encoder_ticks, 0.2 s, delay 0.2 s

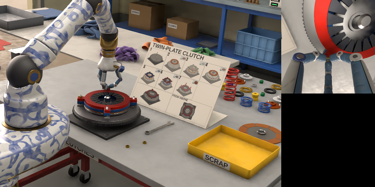R joints 2 49 26 84 -25 52 -112, 578 143 103, 0 0 -100, -81 59 0, 9, tips 0 -13 131, 10 6 131, -10 7 132. Torso joints 592. Base. Camera -721 -1141 822, 71 60 -37, 66 -75 6
2066,2610,2346,3007,1765,2643,775,9,0,-13,131,10,6,131,-10,7,132,592,0,0,2048

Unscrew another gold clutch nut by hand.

2151,2653,2483,3007,1636,2681,238,7,0,-13,131,10,6,131,-10,7,132,592,0,0,2048
